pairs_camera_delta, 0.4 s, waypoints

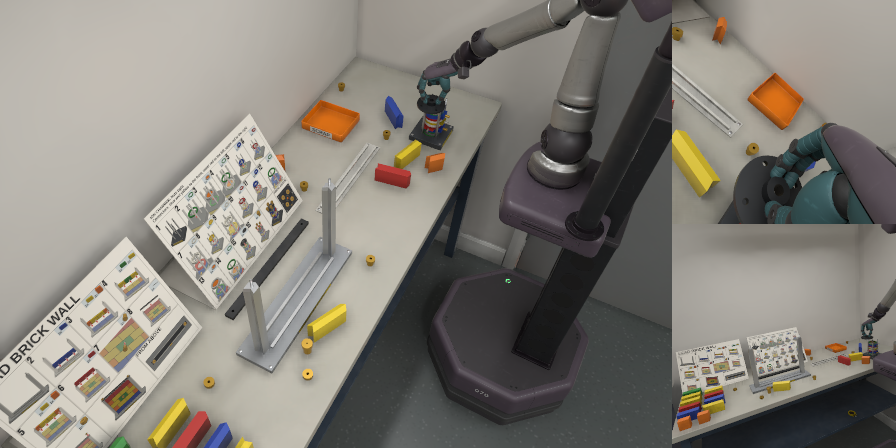R 282 -367 1735, -1 65 76, -93 -29 24, 19, tips 15 29 124, 24 63 126, 7 62 125, -10 43 56, -22 42 51. Base. Camera 1258, 0 -65 -76

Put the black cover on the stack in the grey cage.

position x=+25 y=-31 z=+42 rotation rx=+0.3 ry=+4.7 rz=+4.6 grip=-15 thumb thumb_x=+2 thumb_y=+20 thumb_z=-6 index index_x=-2 index_y=-12 index_z=-4 middle middle_x=-1 middle_y=-9 middle_z=-3 ring ring_x=+0 ring_y=-1 ring_z=+0 little little_x=+1 little_y=-1 little_z=+1 | base forward=+0 left=+0 turn_left=+0.0
